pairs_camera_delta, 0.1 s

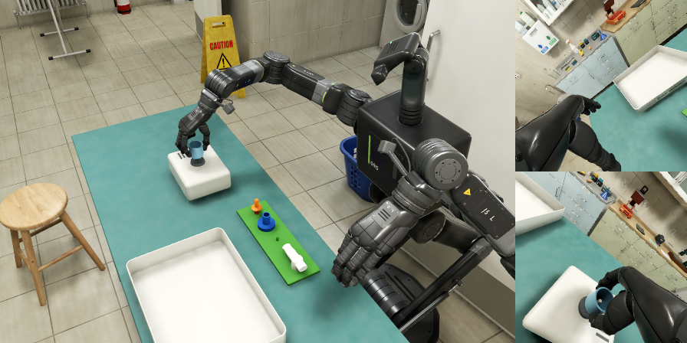R -195 -68 1421, 1 78 63, -88 30 -36, 39, tips 15 18 124, 24 72 126, 6 72 125, -10 42 58, -22 41 53. L 195 161 829, 1 78 63, 89 -29 34, 96, tips 15 12 123, 21 -106 124, 4 -106 125, -13 -107 122, -28 -104 102. Base. Camera 966, -1 -78 -63

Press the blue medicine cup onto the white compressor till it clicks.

R: position x=+2 y=-1 z=+2 rotation rx=+0.3 ry=+0.0 rz=+0.2 grip=-15 thumb thumb_x=+0 thumb_y=+7 thumb_z=-1 index index_x=+0 index_y=-3 index_z=-1 middle middle_x=+0 middle_y=-2 middle_z=-1 ring ring_x=+0 ring_y=+0 ring_z=+0 little little_x=+0 little_y=+0 little_z=+0 | L: position x=+0 y=-1 z=+0 | base forward=+0 left=+0 turn_left=+0.0
